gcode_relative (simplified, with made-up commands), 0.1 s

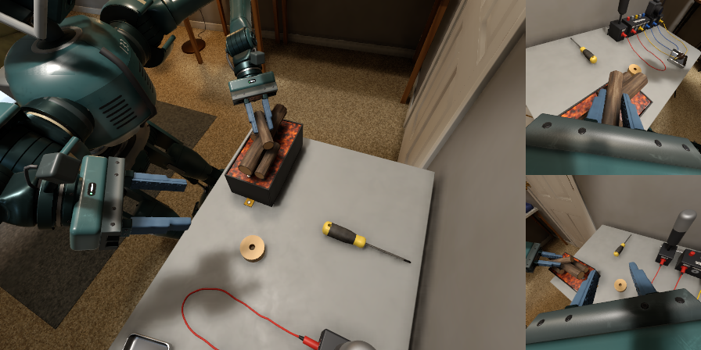R 394 -276 312, 72 39 -58, 47 -88 0, 55. L 433 20 171, 36 -73 -58, -89 -45 1, 27. Base. Camera 587 -409 628, -22 52 -82, 97 23 -11

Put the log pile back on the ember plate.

T2 G91 G1 X-0.4 Y-0.2 Z-2.4 A0.0 B0.0 C0.0 S0.0
